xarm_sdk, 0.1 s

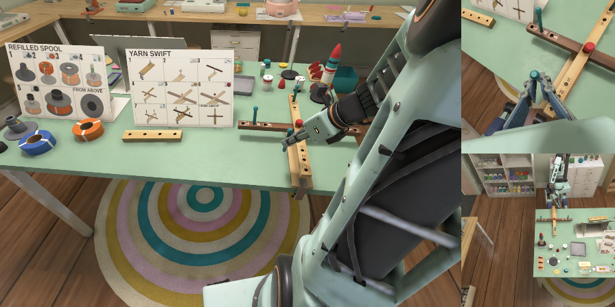R 431 -130 145, 47 29 -83, 51 -86 -1, 11. Base. Camera -2 122 598, 67 -11 -74, -16 -99 0
arm.set_servo_cartesian([430.8, -129.7, 145.2, -179.6, -33.8, 30.6])
arm.set_gripper_position(66)
base.move(0.0, 0.0, 0.0)

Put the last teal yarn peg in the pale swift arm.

arm.set_servo_cartesian([411.0, -175.7, 141.5, -179.9, -33.2, 29.1])
arm.set_gripper_position(0)
base.move(-0.1, 0.1, 0.0)
